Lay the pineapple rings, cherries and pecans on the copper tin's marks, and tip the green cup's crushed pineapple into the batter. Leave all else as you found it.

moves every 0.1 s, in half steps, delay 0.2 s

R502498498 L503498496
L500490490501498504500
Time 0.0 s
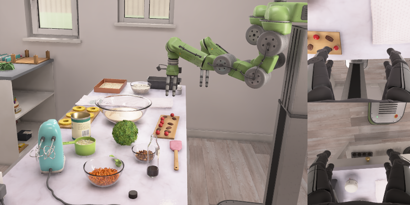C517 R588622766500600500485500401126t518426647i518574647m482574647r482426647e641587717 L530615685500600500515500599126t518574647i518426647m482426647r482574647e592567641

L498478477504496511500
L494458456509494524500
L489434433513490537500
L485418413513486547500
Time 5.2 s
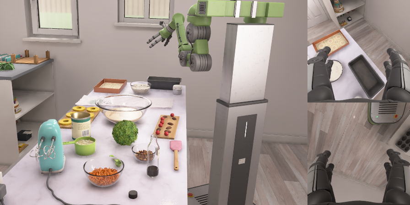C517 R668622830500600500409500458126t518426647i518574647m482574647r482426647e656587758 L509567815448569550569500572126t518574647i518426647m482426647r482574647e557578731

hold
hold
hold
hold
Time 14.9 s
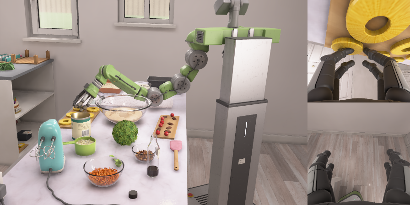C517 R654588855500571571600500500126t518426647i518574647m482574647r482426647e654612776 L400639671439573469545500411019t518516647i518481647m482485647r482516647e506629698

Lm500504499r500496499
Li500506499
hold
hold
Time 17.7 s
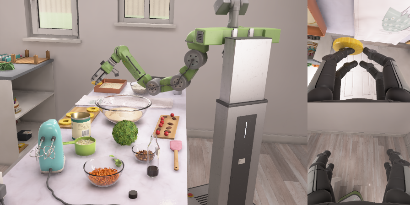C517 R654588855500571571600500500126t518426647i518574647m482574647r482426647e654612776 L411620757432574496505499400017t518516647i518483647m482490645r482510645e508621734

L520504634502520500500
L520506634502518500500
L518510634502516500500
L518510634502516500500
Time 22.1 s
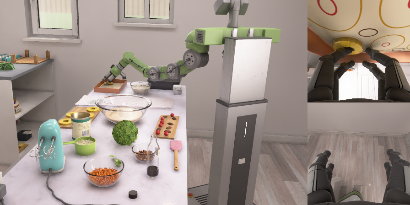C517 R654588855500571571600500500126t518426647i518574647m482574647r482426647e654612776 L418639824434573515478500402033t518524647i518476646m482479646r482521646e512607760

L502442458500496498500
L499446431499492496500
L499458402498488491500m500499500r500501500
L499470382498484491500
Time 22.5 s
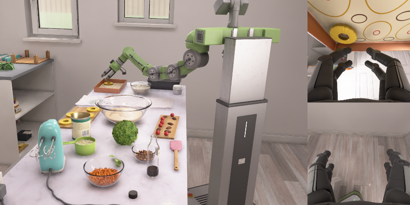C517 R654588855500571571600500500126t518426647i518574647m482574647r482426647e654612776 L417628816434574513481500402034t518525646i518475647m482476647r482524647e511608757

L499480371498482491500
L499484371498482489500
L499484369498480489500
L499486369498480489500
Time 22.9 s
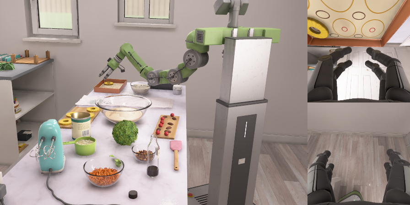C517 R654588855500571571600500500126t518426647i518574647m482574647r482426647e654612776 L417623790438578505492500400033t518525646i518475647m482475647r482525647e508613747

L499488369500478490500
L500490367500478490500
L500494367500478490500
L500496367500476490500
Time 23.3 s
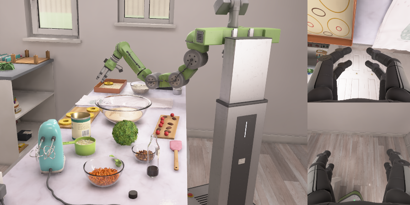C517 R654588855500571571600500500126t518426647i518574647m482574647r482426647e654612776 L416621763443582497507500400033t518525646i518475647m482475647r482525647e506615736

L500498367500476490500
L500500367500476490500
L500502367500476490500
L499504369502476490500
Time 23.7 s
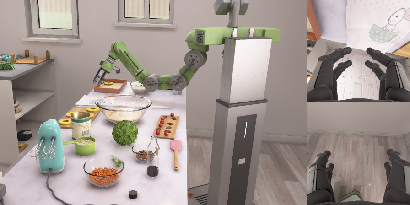C517 R654588855500571571600500500126t518426647i518574647m482574647r482426647e654612776 L416621735451586489523500403033t518525646i518475647m482475647r482525647e503616724

L499506369502474490500
L501508372502474492500
L501510372504476493500
L501510374504476493500
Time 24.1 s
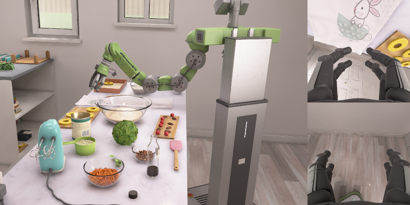C517 R654588855500571571600500500126t518426647i518574647m482574647r482426647e654612776 L415623708459589482540500408033t518525646i518475647m482475647r482525647e501614712

L501510382504478493500
L500508396503480495500
L503506423503486496500
L503502452500492498500
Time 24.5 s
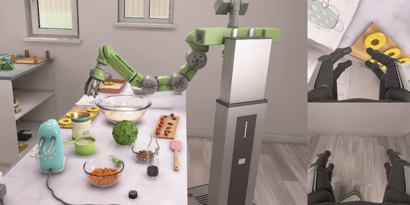C517 R654588855500571571600500500126t518426647i518574647m482574647r482426647e654612776 L415625683467592479554500416033t518525646i518475647m482475647r482525647e498612700

L502500478500496498500
hold
hold
hold
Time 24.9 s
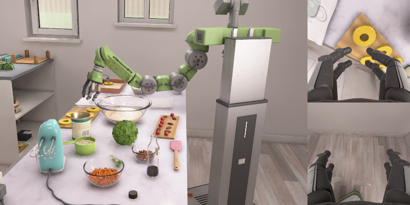C517 R654588855500571571600500500126t518426647i518574647m482574647r482426647e654612776 L415626677470593479557500418033t518525646i518475647m482475647r482525647e497611697

hold
hold
L504498499
hold
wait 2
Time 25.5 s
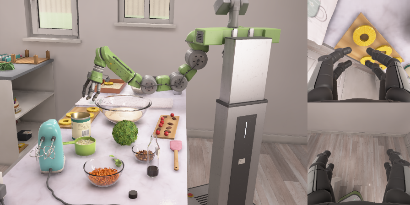C517 R654588855500571571600500500126t518426647i518574647m482574647r482426647e654612776 L415626677470593478557500418033t518525646i518475647m482475647r482525647e497611697

L500508502
L497522505
L496540507
L496550507
L497550504500500502500
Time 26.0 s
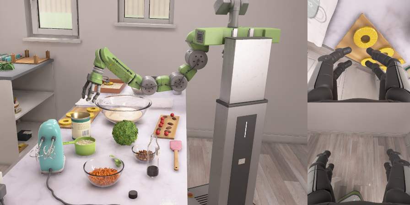C517 R654588855500571571600500500126t518426647i518574647m482574647r482426647e654612776 L414631678470593478557500418033t518525646i518475647m482475647r482525647e498614698

L500540500
L502526500
L504514501
hold
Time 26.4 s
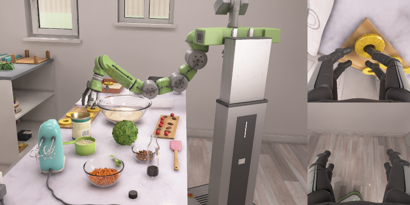C517 R654588855500571571600500500126t518426647i518574647m482574647r482426647e654612776 L413640678469593478557500418033t518525646i518475647m482475647r482525647e500619698

hold
hold
hold
L502500498t500498500i500502500m500503500r500497500
L502498498t500492500i500508500m500508500r500492500
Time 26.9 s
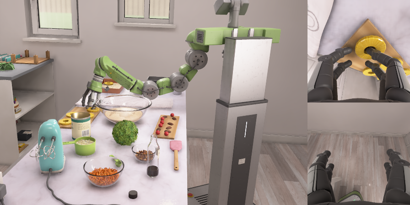C517 R654588855500571571600500500126t518426647i518574647m482574647r482426647e654612776 L413640678469592478557500418032t518525646i518476646m482475647r482525647e500620698

Lt500489500i500511500m500512500r500488500
Lt500499500i500502500m500502500r500498500
Lt500497499i500505498m500506498r500494498
hold
Lt500495499i500506499m500506499r500495499
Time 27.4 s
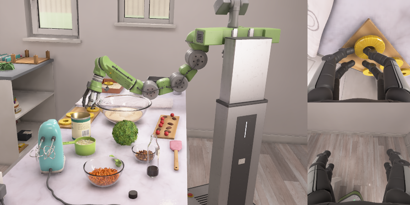C517 R654588855500571571600500500126t518426647i518574647m482574647r482426647e654612776 L413640678469593478557500418020t518518646i518483646m482483647r482517647e500619698

hold
Lm500502500
hold
Lt500497499
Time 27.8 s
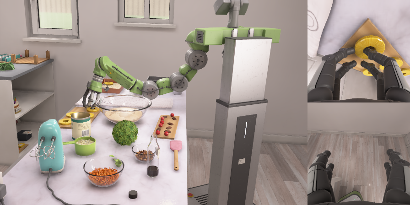C517 R654588855500571571600500500126t518426647i518574647m482574647r482426647e654612776 L413640678469593478557500418016t518517646i518485646m482489645r482512645e500619698

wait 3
L502496498
L502490498
L502476500
L503460505
L508448522500506500500
L512446543500512500500
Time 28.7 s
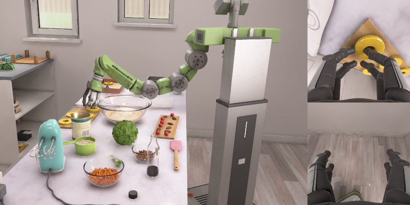C517 R654588855500571571600500500126t518426647i518574647m482574647r482426647e654612776 L413637678469593478557500418016t518517646i518485646m482489645r482512645e499617698

L518452575500518500500
L521462598500524500500
L524470615500528500500
L525474621500530498500
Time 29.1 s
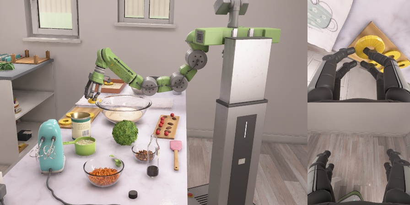C517 R654588855500571571600500500126t518426647i518574647m482574647r482426647e654612776 L416627690467592481549500413016t518517646i518485646m482489645r482512645e500614704

L526480625500532498500
L526484625502532498500e521488549
Re499504506 L527488624502532500500
L526490625500534500500
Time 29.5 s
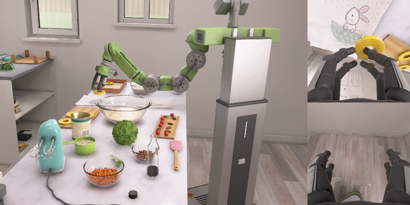C517 R654588855500571571600500500126t518426647i518574647m482574647r482426647e654612776 L421623717464593489528500404016t518517646i518485646m482489645r482512645e503612715

L526496625500534500500
L526496625502534500500
L526502625502532500500
L526504625500532500500
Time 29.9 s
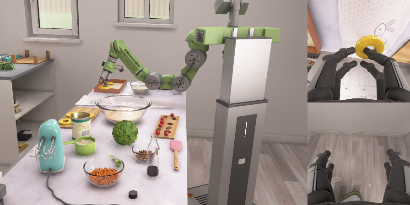C517 R654588855500571571600500500126t518426647i518574647m482574647r482426647e654612776 L426621744462593498504500400016t518517646i518485646m482489645r482512645e507612726

Re499500504 L527508624500532500500e513488549
L525510623502532500500
L524512615502528500500
L521512600502524500500
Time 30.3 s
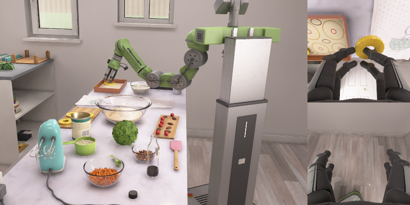C517 R654588855500571571600500500126t518426647i518574647m482574647r482426647e654612777 L431623771463593506481499402016t518517646i518485646m482489645r482512645e509610737

L516508573502518500500
L510504543502512500500
L505500517
hold
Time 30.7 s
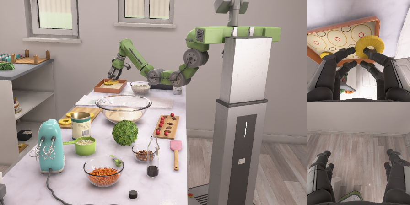C517 R654588855500571571600500500126t518426647i518574647m482574647r482426647e654612777 L435626790465593512466500406016t518517646i518485646m482489645r482512645e510609744

hold
hold
hold
hold
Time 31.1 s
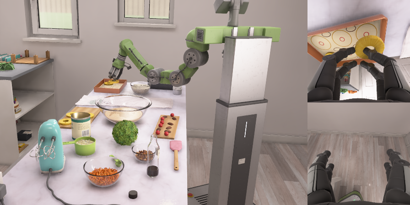C517 R654588855500571571600500500126t518426647i518574647m482574647r482426647e654612777 L435626791465593513464500407016t518517646i518485646m482489645r482512645e510609744

L502506498
L502516498500502500500
L502528498
L500536498
L502542498
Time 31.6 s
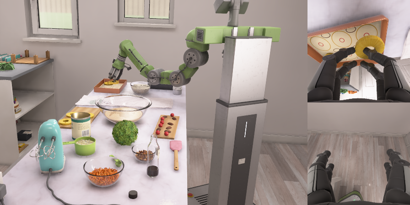C517 R654588855500571571600500500126t518426647i518574647m482574647r482426647e654612777 L435628791465593514464500407016t518517646i518485646m482489645r482512645e510611744

L502544498
L502538498
L502528498
L502516498
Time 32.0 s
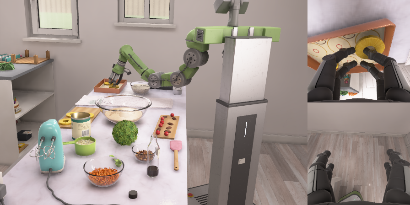C517 R654588855500571571600500500126t518426647i518574647m482574647r482426647e654612777 L435638791465593514464500407016t518517646i518485646m482489645r482512645e512616742

L502508498
hold
hold
hold
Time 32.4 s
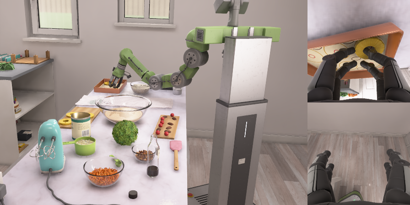C517 R654588855500571571600500500126t518426647i518574647m482574647r482426647e654612777 L435641791465593514464500407016t518517646i518485646m482489645r482512645e513618742

L502500498t500499500i500502499
Lt499500500i500501500
Lt500501500i500499500m500499500r500501500
Lt500502500i500498500m500498500r500502500
Lt500502500i500497500m500497500r500503500
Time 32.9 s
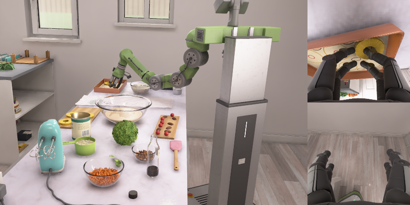C517 R654588855500571571600500500126t518426647i518574647m482574647r482426647e654612777 L435641791465593514464500407018t518518647i518484646m482489645r482512645e513618742

Lt500503500i500497500m500496500r500504500
L502490498t500506500i500493500m500490501r500509501
L500478498t500504500m500490501r500509501
L498458491500498500500
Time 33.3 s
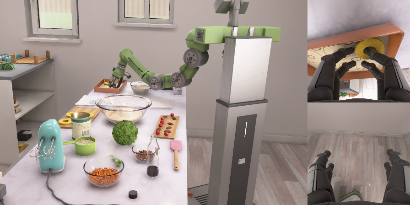C517 R654588855500571571600500500126t518426647i518574647m482574647r482426647e654612777 L435641791465593514464500407025t518522647i518480646m482484645r482516645e513618742

L496444479500496500500t500501500r500504501
L487440451500490502500m500498500
L479446420500484502500r500502500
L470460394500478502500r500501500
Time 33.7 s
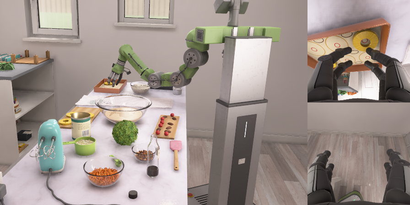C517 R654588855500571571600500500126t518426647i518574647m482574647r482426647e654612777 L434631787464592512467500406033t518524647i518476646m482476646r482523647e510613741

L463474377502474502500
L461480370501470504500
L461482368499470504500
L462484370498470502500
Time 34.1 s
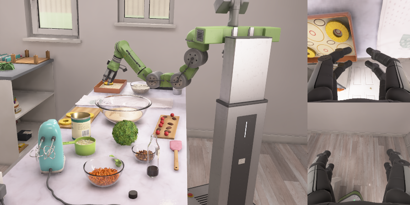C517 R654588855500571571600500500126t518426647i518574647m482574647r482426647e654612777 L426625762460592507485500401033t518525647i518476646m482476646r482524647e507613731

L462486370500470502500
L462488370499470504500
L461490370499472504500
L461494370497472504500
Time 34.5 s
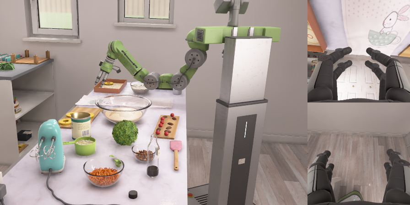C517 R654588855500571571600500500126t518426647i518574647m482574647r482426647e654612777 L417622735458591498506500400033t518525647i518476646m482476646r482524647e502612720

L461496368497472504500
L463498368499472506500
L462500370499472506500
L462504370497474504500
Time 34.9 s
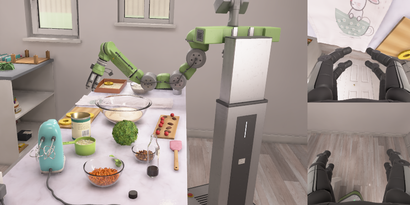C517 R654588855500571571600500500126t518426647i518574647m482574647r482426647e654612777 L408621707458590489526500403033t518525647i518476646m482476646r482524647e497610709

L462506370497474504500
L462508370499476506500
L462510372499476506500
L465510379497478504500
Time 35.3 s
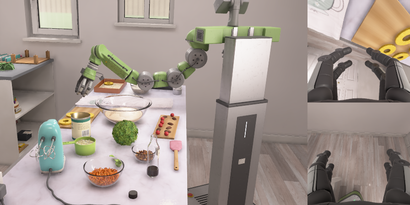C517 R654588855500571571600500500126t518426647i518574647m482574647r482426647e654612777 L399623679459589480544500410033t518525647i518476646m482476646r482524647e492605698

L468508392497482504500
L477506422497486504500
L485502450499492504500
L494500478499496504500
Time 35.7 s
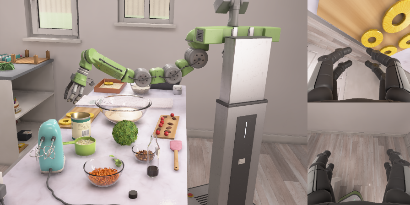C517 R654588855500571571600500500126t518426647i518574647m482574647r482426647e654612777 L392626657461588473556500417033t518525647i518476646m482476646r482524647e487597688

L501498494
hold
hold
L504510501
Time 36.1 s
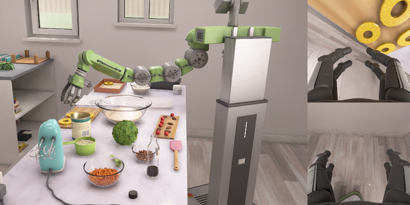C517 R654588855500571571600500500126t518426647i518574647m482574647r482426647e654612777 L391626654460587472557500418033t518525647i518476646m482476646r482524647e487596687

L504524501
L506540501
L506548499
L504548499
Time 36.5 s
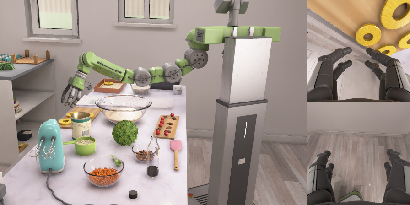C517 R654588855500571571600500500126t518426647i518574647m482574647r482426647e654612777 L391631654460587472557500418033t518525647i518476646m482476646r482524647e488599687

L504540499
L502526500
L504514501
L504504499
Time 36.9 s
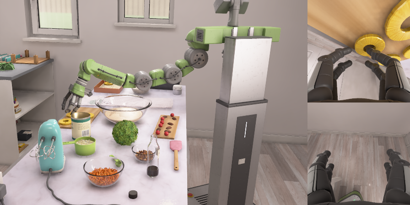C517 R654588855500571571600500500126t518426647i518574647m482574647r482426647e654612777 L391639654460587472557500418033t518525647i518476646m482476646r482524647e489604688

L504504499
hold
Lt501500500i500499501
Lt501497500i500502500m500502500r500497500
L502502498t500492500i500507500m500507500r500492500
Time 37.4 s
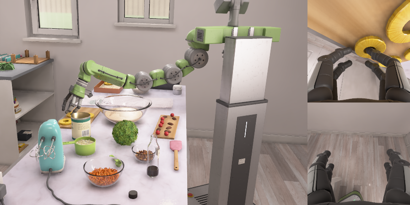C517 R654588855500571571600500500126t518426647i518574647m482574647r482426647e654612777 L391639654460587472557500418033t518524647i518476646m482476646r482524647e489604688

L502500498t500488500i500511500m500511500r500489500
Lt500498499i500503499m500502499r500497499
Lt500496499i500506499m500505499r500494498
Lt500496499i500506499m500505499r500495499
Lr500495499
